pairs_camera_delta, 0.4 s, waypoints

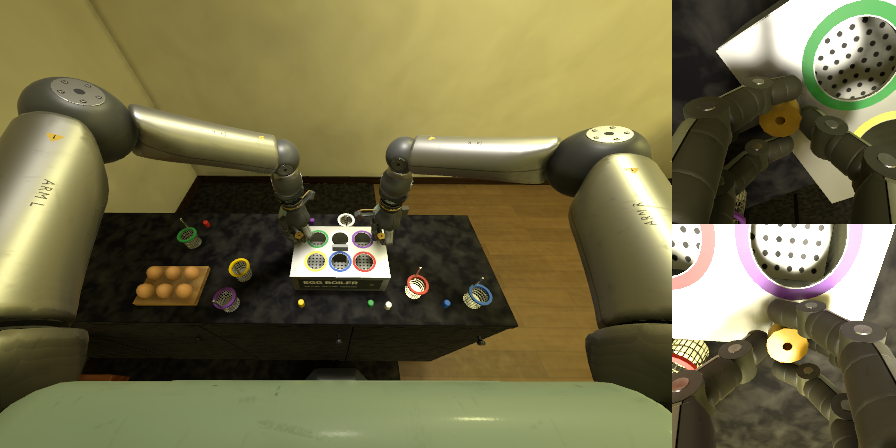R 150 41 730, 1 61 79, -15 -78 61, 21, tips 0 -18 144, 23 -1 144, 0 21 147, -23 -3 144. L -120 39 731, 0 62 78, 82 45 -36, 21, tips 0 17 145, 23 2 144, 0 -21 147, -23 1 144. Base. Head 0 52. Camera 1613, 0 -62 -79

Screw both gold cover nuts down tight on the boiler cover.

R: position x=-2 y=+1 z=+1 rotation rx=-0.2 ry=+5.0 rz=+6.6 grip=+1 thumb thumb_x=+0 thumb_y=-1 thumb_z=+0 index index_x=+0 index_y=+1 index_z=+0 middle middle_x=+0 middle_y=+1 middle_z=-1 ring ring_x=+0 ring_y=+1 ring_z=+0 | L: position x=-3 y=+0 z=+2 rotation rx=-0.1 ry=+4.9 rz=+6.1 grip=+2 thumb thumb_x=+0 thumb_y=+1 thumb_z=+0 index index_x=+0 index_y=-1 index_z=+0 middle middle_x=+0 middle_y=-2 middle_z=+0 ring ring_x=+0 ring_y=-1 ring_z=+0 | base forward=+0 left=+0 turn_left=+0.0 | head pan=-0.1 tilt=+0.0
